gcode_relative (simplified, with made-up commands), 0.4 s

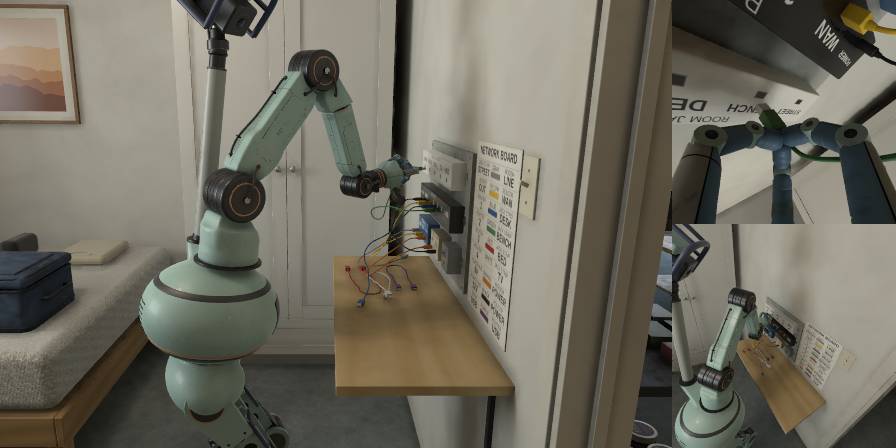R 565 245 1150, 89 43 11, -42 90 -10, 0, tips 0 -9 131, 9 1 133, -6 1 134. Base. Camera -144 -1226 1344, 29 93 -23, 96 -30 1

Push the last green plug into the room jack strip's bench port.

G91 G1 X2.9 Y1.8 Z-2.0 A7.4 B-0.7 C3.6 S4.6
